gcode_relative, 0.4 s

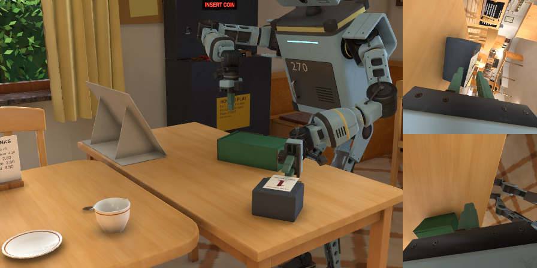R 421 -139 153, 0 1 -100, -93 -36 -1, 0. L 689 460 80, 83 50 -26, 22 14 97, 30. Base. Camera 1595 1346 541, -55 -80 -26, -82 57 -1

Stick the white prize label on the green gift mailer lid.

T1 G91 G1 X0.0 Y0.0 Z0.0 A0.0 B0.0 C0.0 S0.4
T2 G91 G1 X-0.3 Y-0.6 Z-0.1 A0.0 B0.0 C-0.5 S24.2
